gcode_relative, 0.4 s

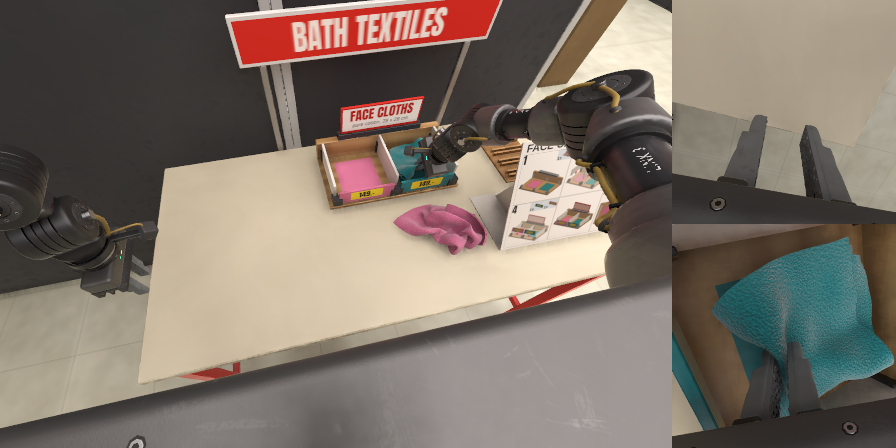R 684 -406 51, 48 1 -88, 88 2 48, 8. L 401 329 172, 0 0 -100, -100 -6 0, 30. Base. Head -12 58. Camera 118 -14 719, 52 -11 -85, -21 -98 0

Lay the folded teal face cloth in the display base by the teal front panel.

T1 G91 G1 X-2.5 Y-0.3 Z-2.4 A-0.2 B0.8 C-0.1 S4.6
